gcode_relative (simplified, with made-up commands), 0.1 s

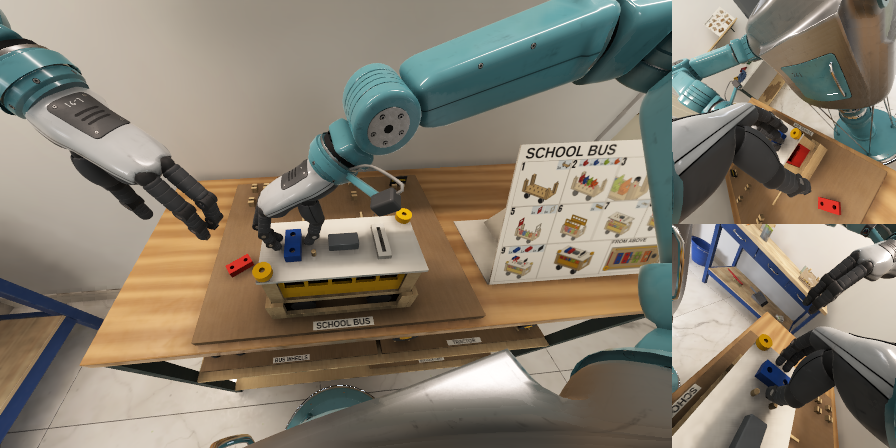R 375 -15 193, 0 5 -100, 21 98 5, 34, tips 15 22 125, 24 72 126, 7 71 125. L 386 121 276, -1 0 -100, 53 85 0, 78, tips 15 0 125, 24 -93 126, 6 -93 125. Base. Head -16 50. Camera 151 -22 484, 62 -18 -77, -28 -96 0

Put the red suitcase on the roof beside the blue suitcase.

T1 G91 G1 X-0.5 Y-12.0 Z6.1 A0.0 B0.0 C-1.5 S35.1
T2 G91 G1 X6.0 Y0.3 Z-11.2 A0.0 B0.1 C3.9 S77.7
